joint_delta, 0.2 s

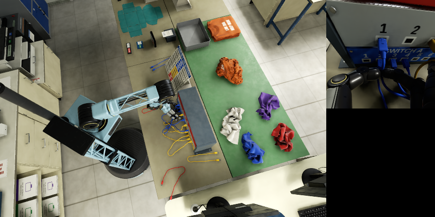R joints 46 78 17 119 22 -74 73, 555 -379 41, 43 -67 -60, -81 -59 8, 2, tips 0 -13 155, 30 115 165, 0 12 159, -30 104 172. Torso joints 739. Camera -26 -639 1659, 30 22 -93, 48 -88 -5

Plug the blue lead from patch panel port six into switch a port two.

R503497498494492514496498t500500501i500492506m500494498r500496502
